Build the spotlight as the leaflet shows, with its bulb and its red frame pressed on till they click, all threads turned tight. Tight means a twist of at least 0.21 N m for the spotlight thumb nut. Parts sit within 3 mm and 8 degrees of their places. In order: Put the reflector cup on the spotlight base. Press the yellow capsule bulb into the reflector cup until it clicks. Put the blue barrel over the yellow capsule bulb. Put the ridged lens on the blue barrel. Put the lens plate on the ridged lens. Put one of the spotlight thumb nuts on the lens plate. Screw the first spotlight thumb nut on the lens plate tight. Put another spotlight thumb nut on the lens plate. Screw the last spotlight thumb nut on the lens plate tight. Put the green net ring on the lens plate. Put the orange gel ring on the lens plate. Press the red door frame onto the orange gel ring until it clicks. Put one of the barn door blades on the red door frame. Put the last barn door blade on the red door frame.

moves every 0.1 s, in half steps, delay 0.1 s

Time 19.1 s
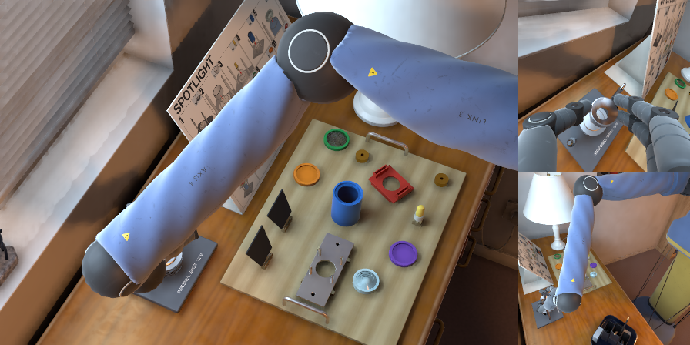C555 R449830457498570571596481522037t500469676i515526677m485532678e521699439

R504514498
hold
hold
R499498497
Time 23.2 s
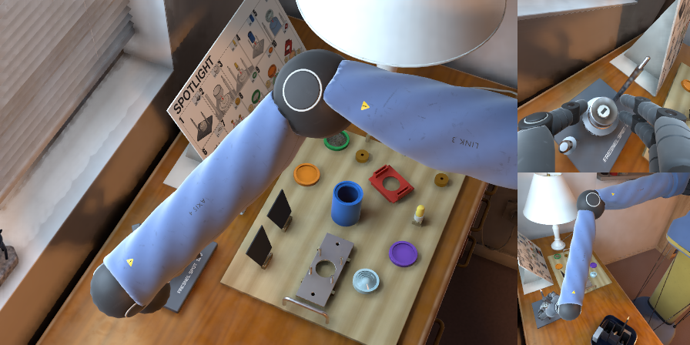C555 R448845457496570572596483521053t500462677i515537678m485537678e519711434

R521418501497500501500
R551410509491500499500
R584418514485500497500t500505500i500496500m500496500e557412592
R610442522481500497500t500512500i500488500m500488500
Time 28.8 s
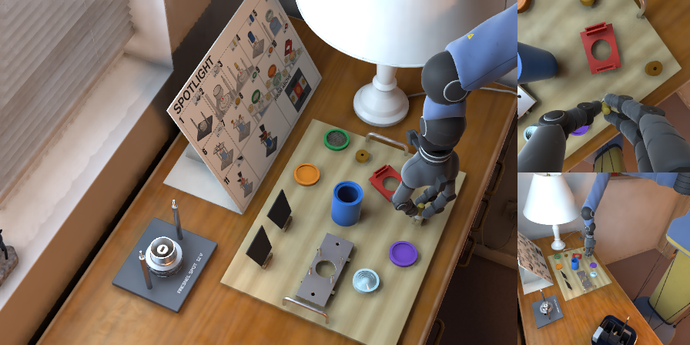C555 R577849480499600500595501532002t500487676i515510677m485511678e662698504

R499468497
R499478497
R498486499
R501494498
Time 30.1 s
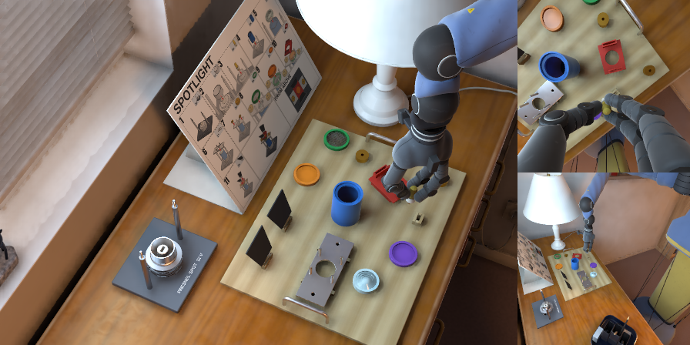C555 R567831478498600500594502533001t500487676i515510678m485511678e661696504

R365486472501500498500e354494505
R368496471501500498500e358496498
R370500472
R370502473
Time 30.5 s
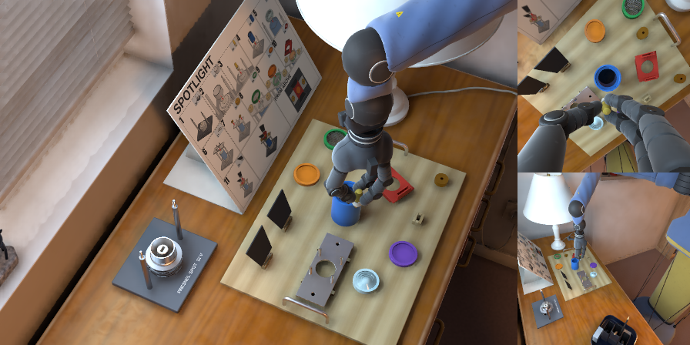C555 R539828474500600500594500533001t500487676i515510678m485511678e631694505

R367502473500500500500
R365502472e368510469
R367502473e369506463
R369502474502500501500
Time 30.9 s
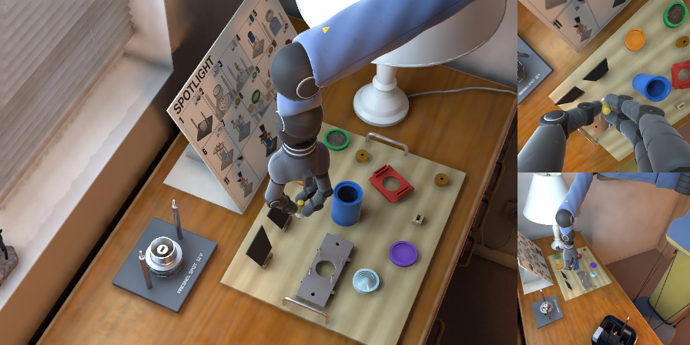C555 R511829468501600499594499533001t500487676i515510678m485511678e602696500

R370500472m500493497
R369500474502500501500
R367502473
R370504472500500500500
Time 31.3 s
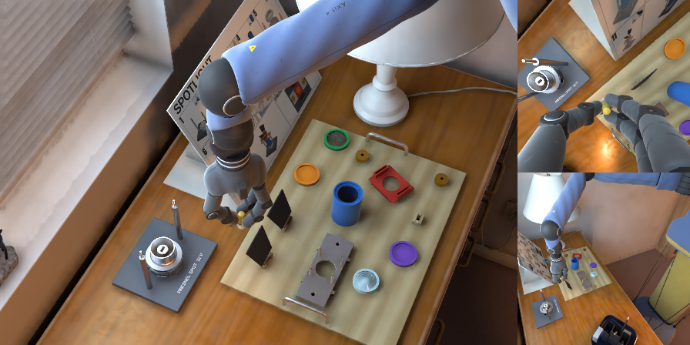C555 R487830464502600499594498533001t500487676i515510678m485511678e576698490

R374504473
R388506477502500501500e397516423
R409508481
R439510487
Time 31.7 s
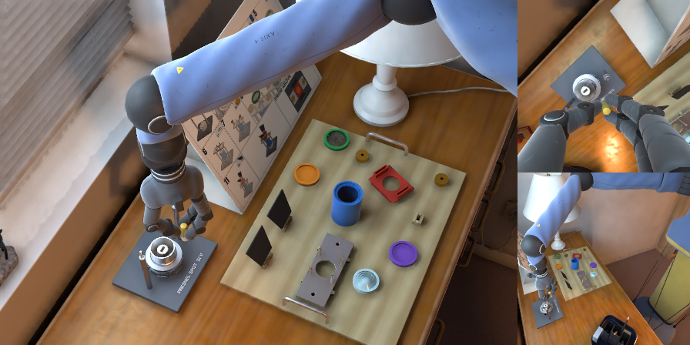C555 R457832458503600499594497533001t500487676i515510678m485511678e553701475

R468512494
R489508498
R498500499t500504498i500498499m500495498
hold
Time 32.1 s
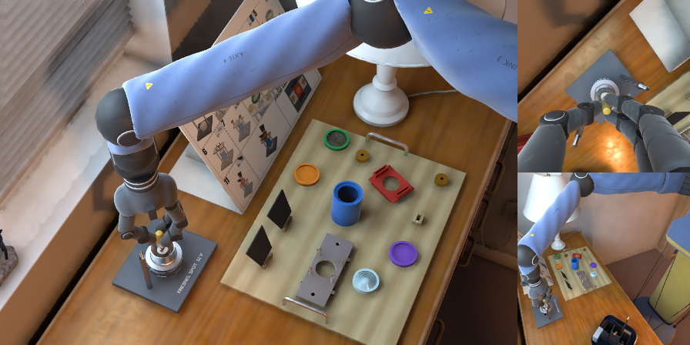C555 R448835457503600499594498533001t500487676i515510678m485511678e545703468

hold
R501502498
R501506498502500501500
R504510498
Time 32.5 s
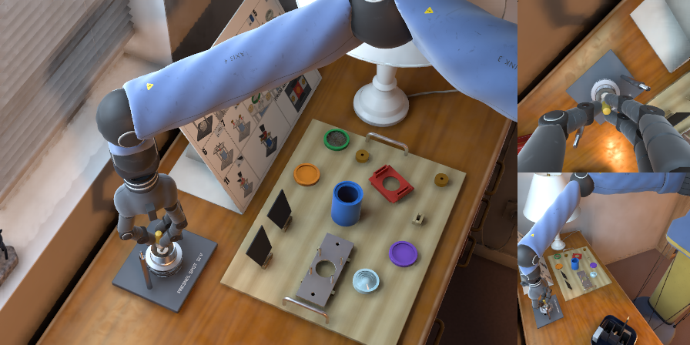C555 R447835457502600500594498533002t500486676i515510677m485511678e545704468

R504508498503500499500
hold
R499498497502500501500
hold
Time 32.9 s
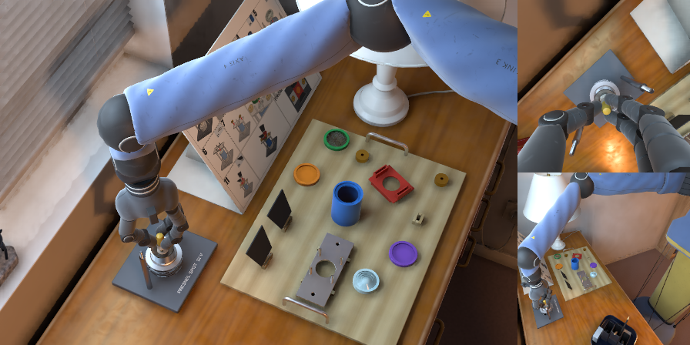C555 R448837457502600501594497533002t500486676i515510677m485511678e544705467

hold
R502498497
R502500497501500498500
R502504497
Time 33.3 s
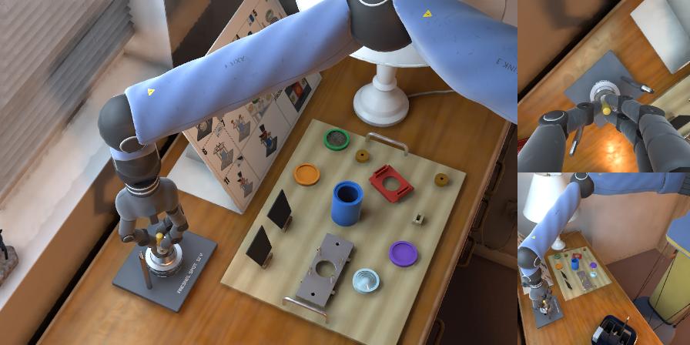C555 R448837457502600501594498533002t500486676i515510677m485511678e544705467

R502506497
R501508498
R501508498
R502506497
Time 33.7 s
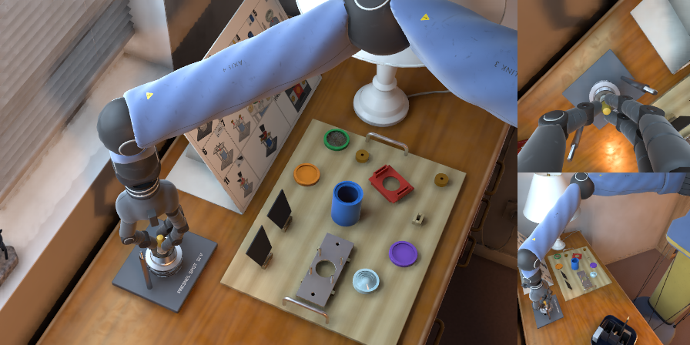C555 R448839457503600501594497533002t500486676i515510677m485511678e544706466

R502500497500500500500
R501498498
Ri500497499
Rt500506498i500496499m500494498
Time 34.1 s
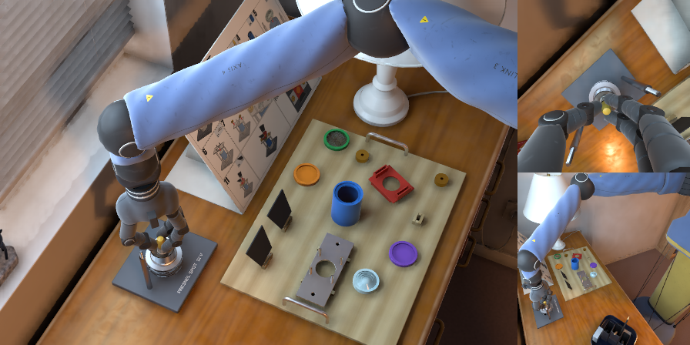C555 R448840457503600501594497533002t500486676i515510677m485511678e543706466

R502502497t500510496i500493497m500491496
R502508497t500512495i500492497m500489496
R502512497
R503516499i500492497
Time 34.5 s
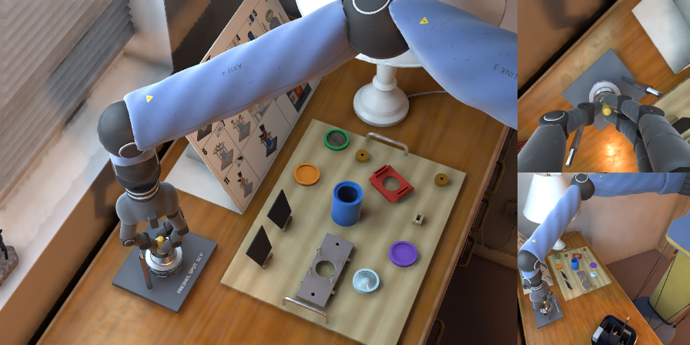C555 R448840457503600501594497533000t500488675i515509677m485511678e543707466

R503520499m500489496
R504520498
R504514498
R504504498
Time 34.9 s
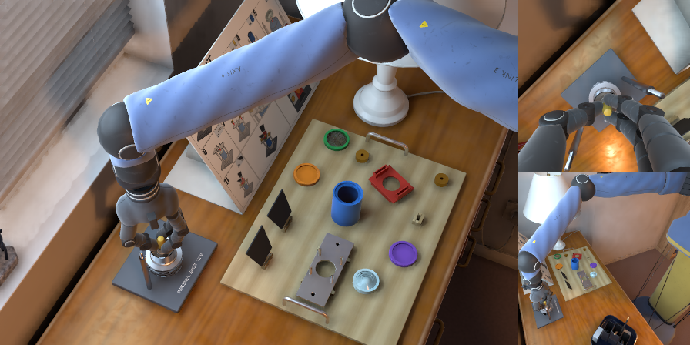C555 R448841457503600501594497533000t500488675i515508677m485511678e543708465

R504496498
R504490498
R504488498
hold
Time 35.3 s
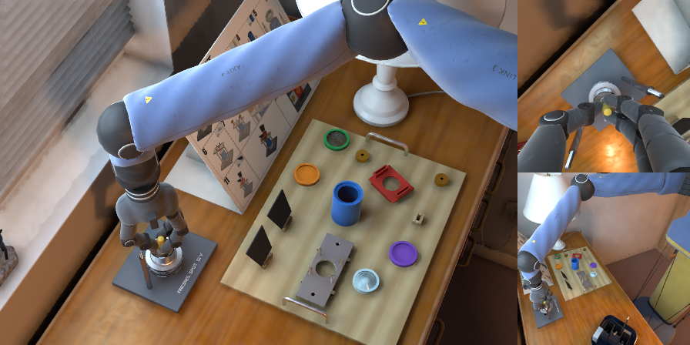C555 R448841457503600501594497533000t500488675i515508677m485510678e543707466

hold
R502494497
R502496497t500509497i500495498m500493497
R502498497t500503499i500498499m500498499
Rt500499500i500501500m500501500
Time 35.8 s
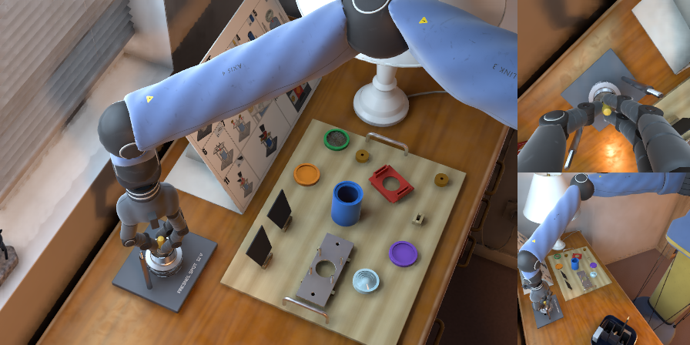C555 R448841457503600501594497533000t500488675i515508677m485510678e544707466

Rt500498500i500502500m500502500
Rt500497500i500504500m500504500
Rt500496500i500505500m500505500
Rt500493500i500511501m500508500
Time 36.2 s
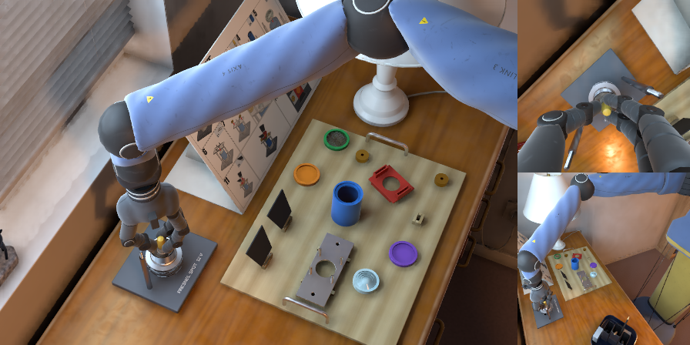C555 R448841457503600501594497533004t500485676i515509677m485513678e543707466

Ri500512501m500508499
Rt500498500i500510501m500504500
Rt500500501i500503501m500501500
Ri500499501
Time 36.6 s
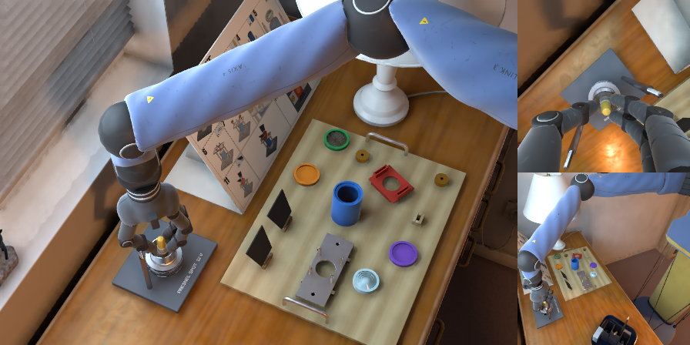C555 R448841457503600501594497533019t500479676i515521678m485520678e543707466

R501496498
Ri500498500
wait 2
R501484498
R504470498
R521454501503498502500
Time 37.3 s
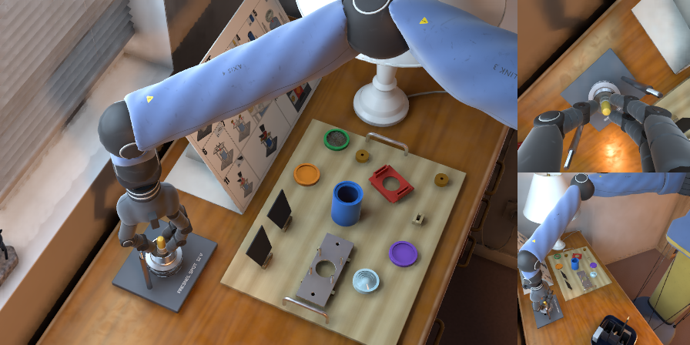C555 R448841457503600501594497533017t500480677i515519678m485519678e544707466

R543448507509498504500
R568454516514498507500
R587470521518496509500t500496500i500504500m500504500
R597484523520496510500t500488500i500512500m500512500
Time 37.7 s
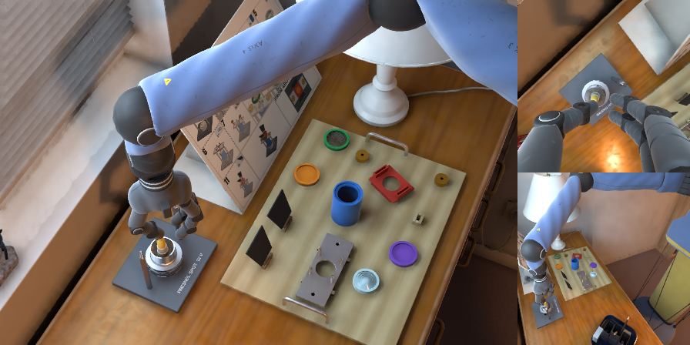C555 R456831459499600508594498534017t500480677i515519678m485519678e553699475

R597490523521496509500t500480500i500520500m500520500e573482550
R596494522521496509500t500477500i500523500m500523500e568486542
R594496521521496509500e569490540
R597496523521496509500e570494536
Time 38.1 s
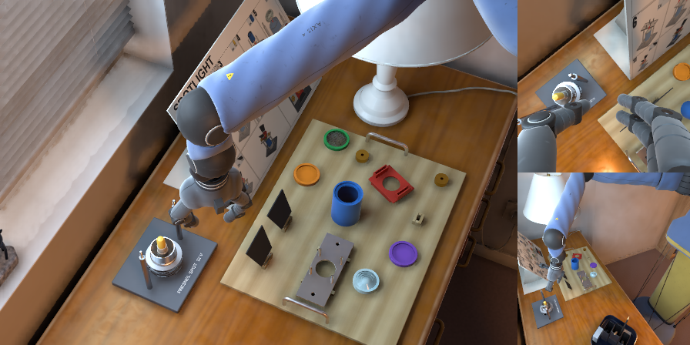C555 R475829465491597522593500537052t500462677i515536679m485536678e570695487

R597496523522496510500
R597496523522496510500
R596496522521496509500
R597498523521496509500
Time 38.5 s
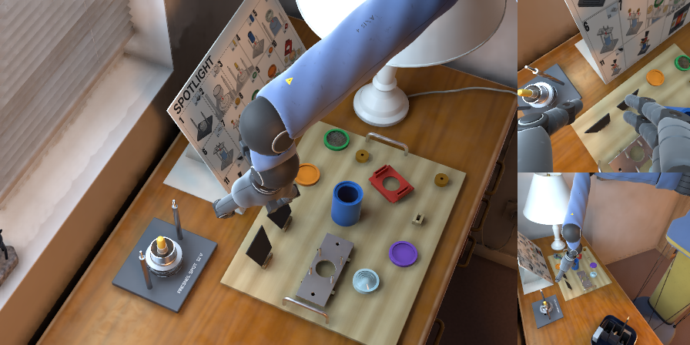C555 R495828471483592536592501540069t500453677i515545678m485545678e585693495

R596496525523498508500e560504522
R597498523523498508500e560506522
R596498522523498508500e574528522
R597500523523498508500e587544524
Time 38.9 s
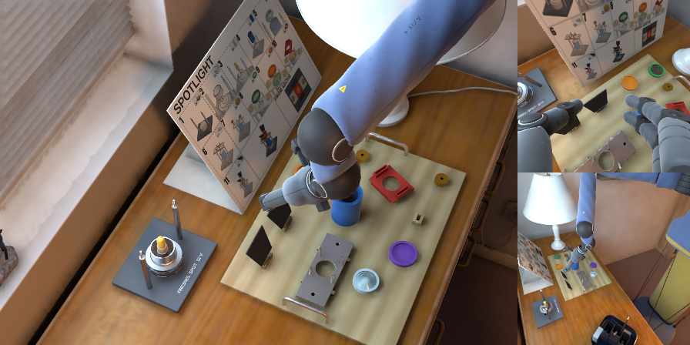C555 R515828477476584549591501542070t500453677i515545678m485545678e599694500

R597502523522496510500e587534516
R588506522521496509500e582530513
R576510519519498508500e584540510
R547516509514500504500e556536506
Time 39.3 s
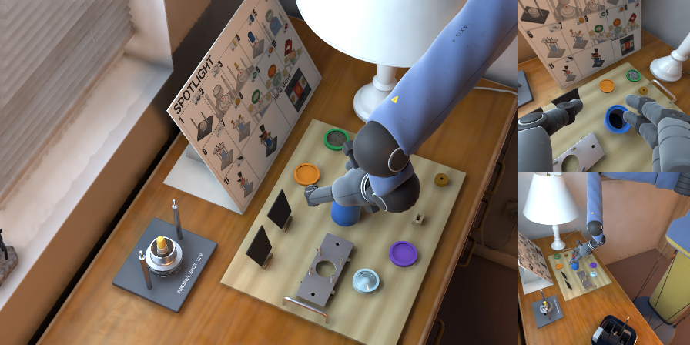C555 R535829482469574560589501545070t500453677i515545678m485545678e616701504

R521522501e524520499
R502514497e512508500
R499504494
hold
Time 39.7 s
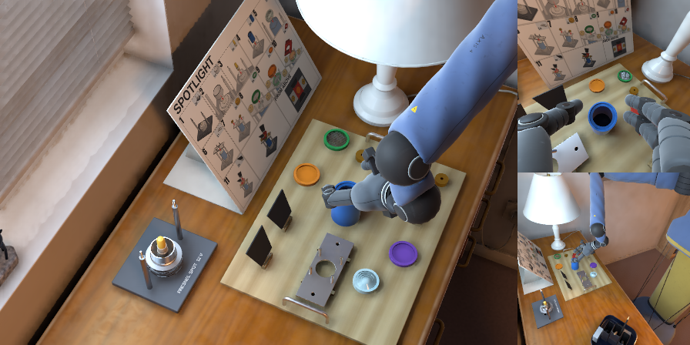C555 R541833484468569564589500545070t500453677i515545678m485545678e622706504

hold
R502506494
R501516491
R501524491
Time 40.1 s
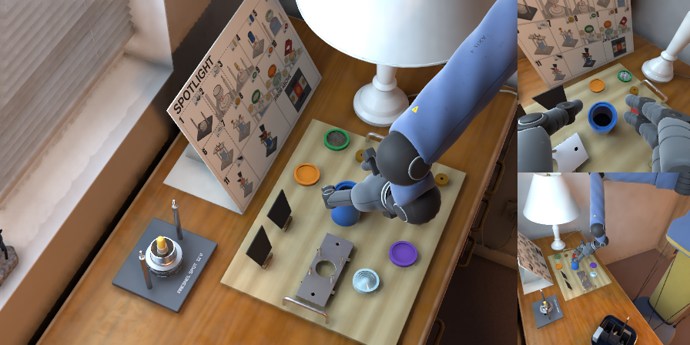C555 R541833484468569564589500545070t500453677i515545678m485545678e623707504

R501526491
R502528494
R502528494e507508500
R502528494e517516499
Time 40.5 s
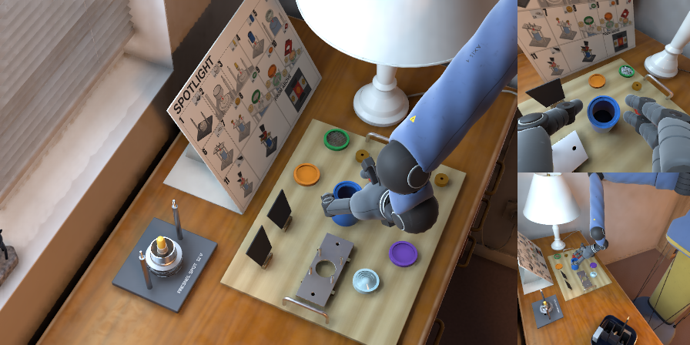C555 R541840484468569565589500545070t500453677i515545678m485545678e621709503

R502526494e508510498
R500522493e500502500
R497516493e493496500
R499508494
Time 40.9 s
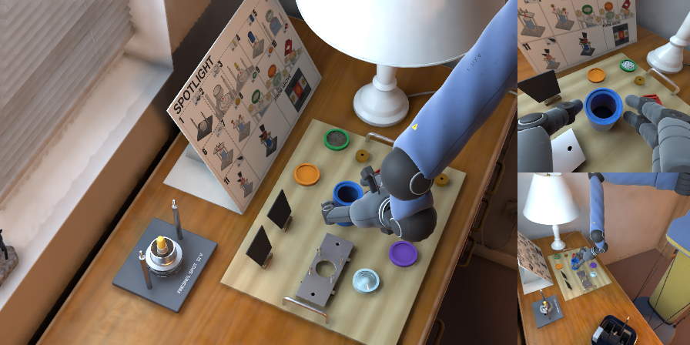C555 R541846484468569565589499545070t500453677i515545678m485545678e622713503

hold
hold
Rt500504500i500496500m500496501
Rt500512500i500488500m500488501
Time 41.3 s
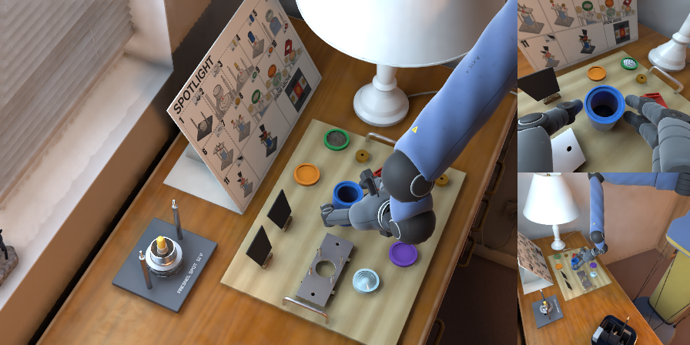C555 R541848484468569564589500545070t500453677i515545678m485545678e622713503

R501496496t500512500i500488500m500488500
Rt500512500i500488500m500488500
Rt500502499i500499499m500499499
Rt500505498i500497499m500497499
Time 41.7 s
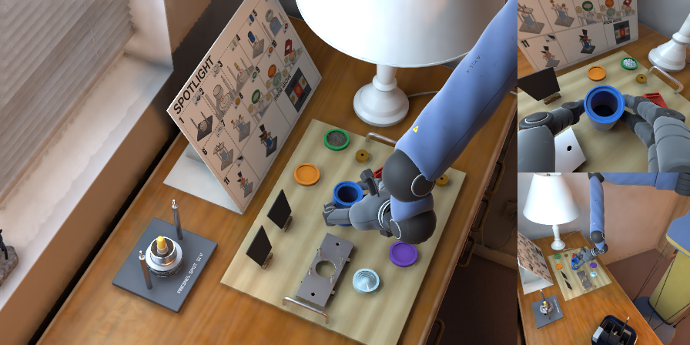C555 R541848483468569564589500545054t500461678i515537679m485537679e622713503

R501494496t500508497i500496498m500495498
R501484496
R501472496t500509498i500493498m500493498
R499466497i500493499
R499466497m500492499
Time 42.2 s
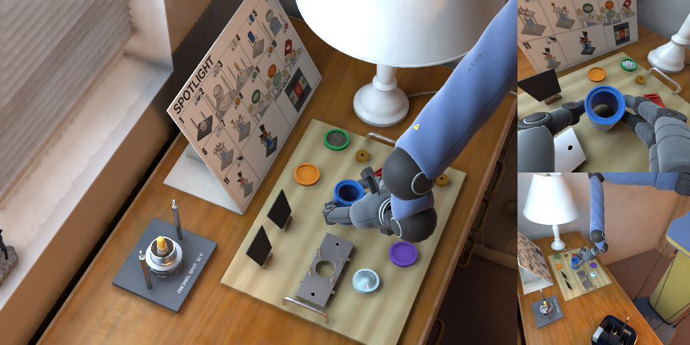C555 R541846483468570564589500545053t500462676i515538678m485538678e623712503

R501476496
hold
hold
hold
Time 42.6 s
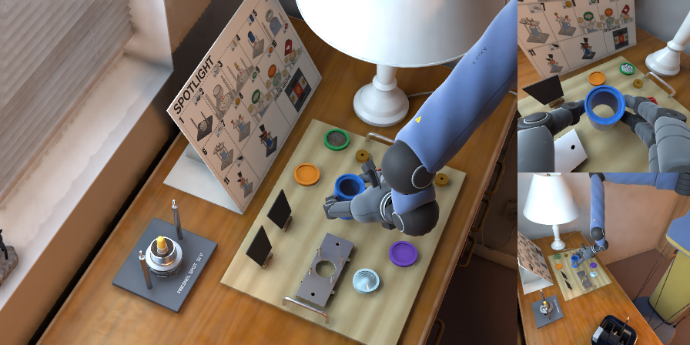C555 R541842483468570564589500545053t500462676i515537678m485538678e625712503

hold
hold
R499494494
R497494493
hold
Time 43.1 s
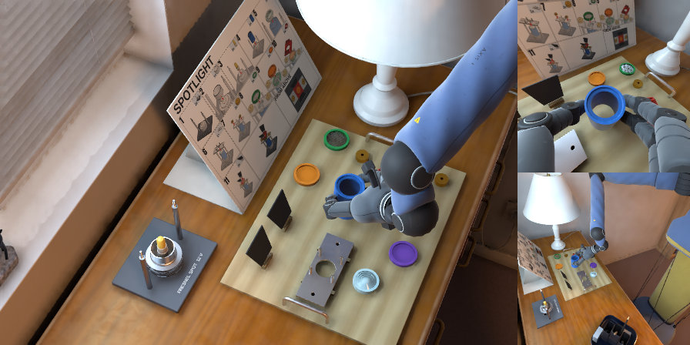C555 R541842483468569564589500545053t500462676i515537678m485538678e625712503

hold
hold
R497482493500502500500
R489470491
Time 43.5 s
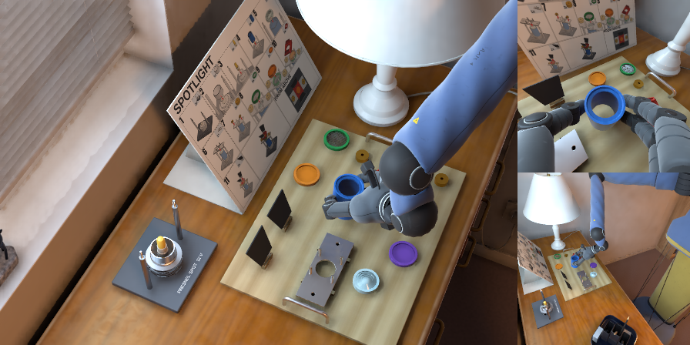C555 R541842483468569564589500545053t500462676i515537678m485538678e625712503

R469460485500504500500e456502495
R451456480500506500500e409490489
R438454478498508499500e393486480
R433460478499510497500e394492476
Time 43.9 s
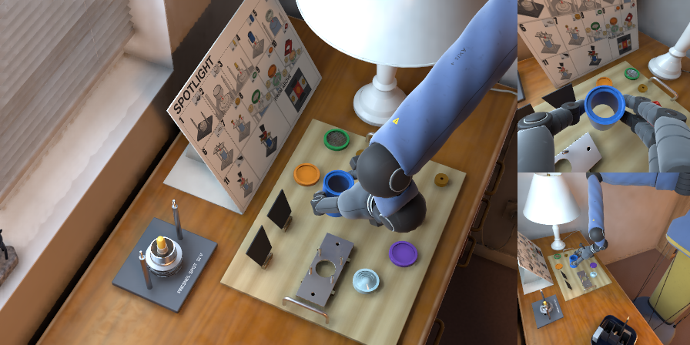C555 R534834481469570564590501543053t500462676i515537678m485538678e616712502

R432466477501510498500e383476471
R431468474501510498500e366448463
R421466475501512498500e356428454
R410462470499514497500e358426443
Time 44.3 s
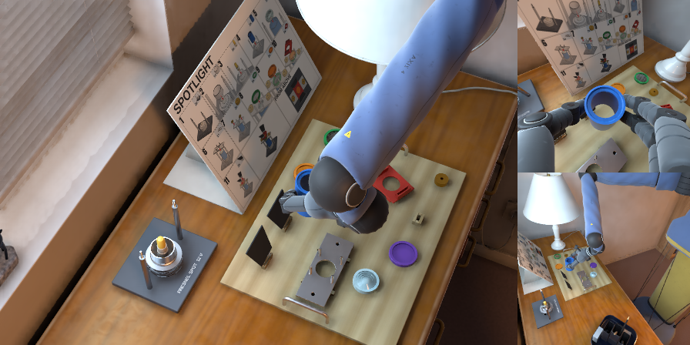C555 R519827477473571565593501537053t500462676i515537678m485538678e592706496

R398462467499514497500e366434434
R386460462499514497500e372440426
R378456461499516497500e379446419
R374454459498516499500e387456417
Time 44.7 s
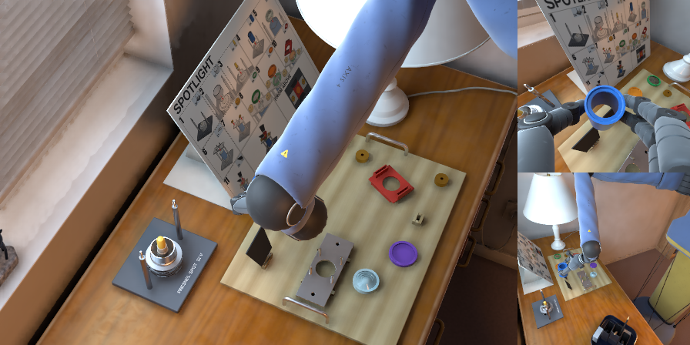C555 R500821471479571567596500529053t500462676i515537678m485538678e563691483

R373454457500516500500e396458411
R374458459500516500500e403470408
R374460459500516500500e409478405
R378470461500514500500e419498409
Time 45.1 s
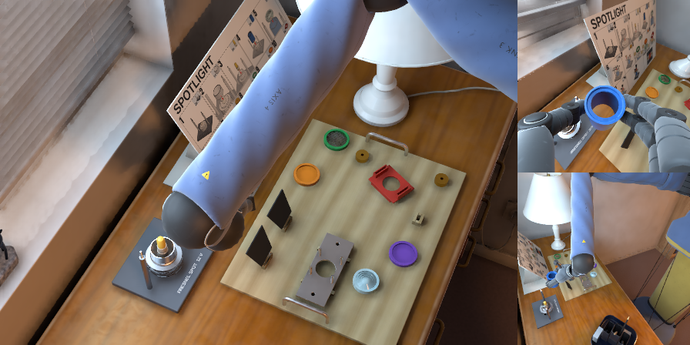C555 R474813463488572569598499518053t500462676i515537678m485538678e540682464

R393494463500512500500e422514406
R420526472502508501500e434518411
R450546482502506501500e446522422
R479546491e468528453
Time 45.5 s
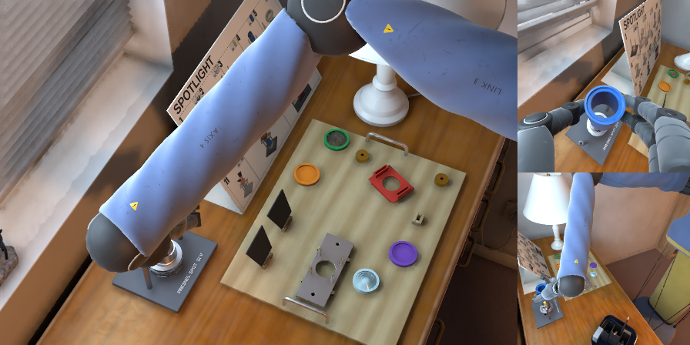C555 R450814456496572569600499507053t500462676i515537678m485538678e524682444

R495530497e489524483
R504514501e498518499
Re498510499
hold
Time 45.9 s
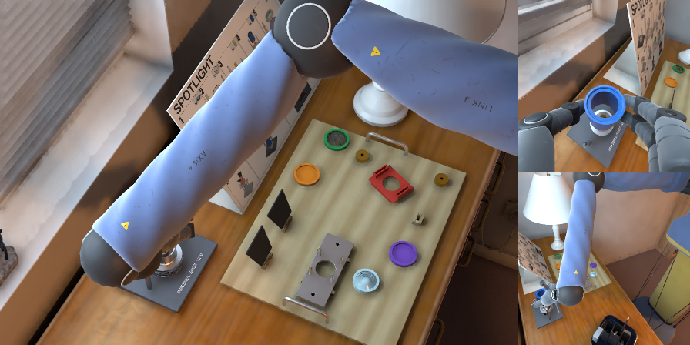C555 R448820456496572570600499507053t500462676i515537678m485538678e520685438

hold
hold
hold
R503496499
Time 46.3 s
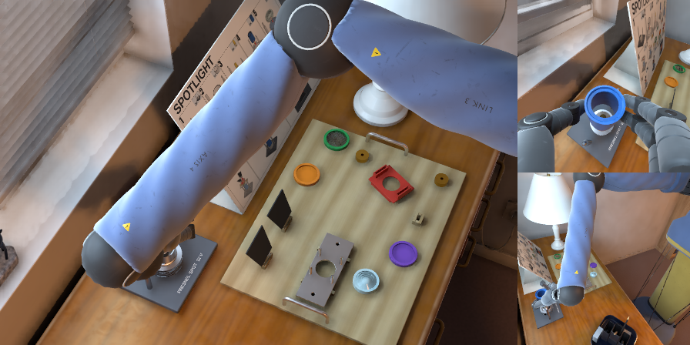C555 R448820456496572570600499507053t500462676i515537678m485538678e520686438

hold
R503496499
hold
hold
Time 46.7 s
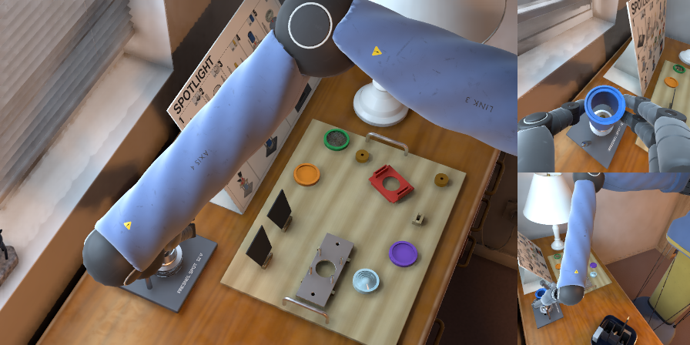C555 R449820456496572570600499507053t500462676i515537678m485538678e520686438

R501506496
R501516496
R502526497500498500500
R502532497
